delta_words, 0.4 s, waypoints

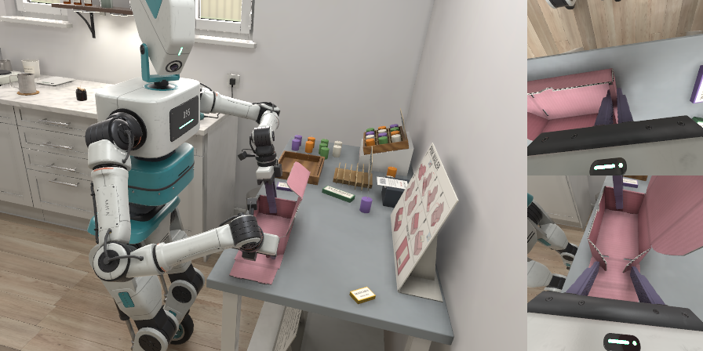R 36 667 915, 16 71 69, 97 0 -23, 74. L 83 664 1165, 21 98 -5, 23 0 97, 9. Base. Camera 1554, 3 42 91, 100 -7 0

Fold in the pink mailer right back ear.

R left 2 away 2 close 6 L right 0 tipaway 0 close 4 B500500500
